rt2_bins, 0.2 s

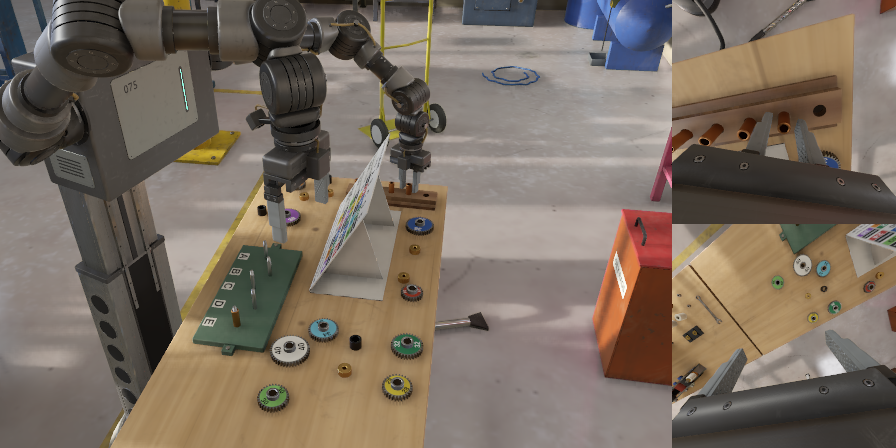R 601 -197 474, 0 0 -100, 0 100 0, 110. L 446 610 51, 0 0 -100, 99 -14 0, 33. Base. Camera 1039 -846 988, -42 71 -56, 87 49 -2

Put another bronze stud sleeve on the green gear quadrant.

0 128 128 128 128 128 128 0 128 128 128 128 128 128 255 128 128 128
